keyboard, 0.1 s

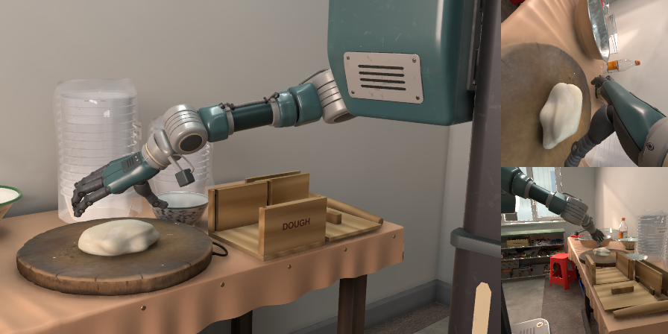R -247 343 1167, -19 86 48, -93 -1 -36, 96, tips 15 -36 107, 21 130 107, 4 130 108, -13 131 104, -31 125 83. Base. Camera 446, 0 21 98, 100 -2 0

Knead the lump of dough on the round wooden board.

> f16 i1 q1 j1
